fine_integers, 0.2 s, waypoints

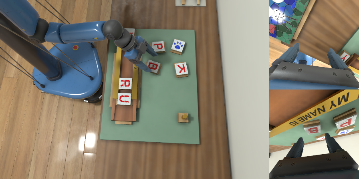R 512 -450 917, 54 -43 -72, 62 79 0, 70. L 526 -51 974, 10 -7 -99, 1 -100 7, 94. Base. Camera 370 -814 1733, 5 31 -95, 96 -29 -5
51190,-45038,91745,7843,22680,-3164,7009,52638,-5131,97367,30712,271,1505,9400,0,0,0

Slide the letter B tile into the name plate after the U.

51606,-45250,91010,7835,22688,-3153,7009,52673,-5128,97346,30710,272,1502,9400,26,13,2
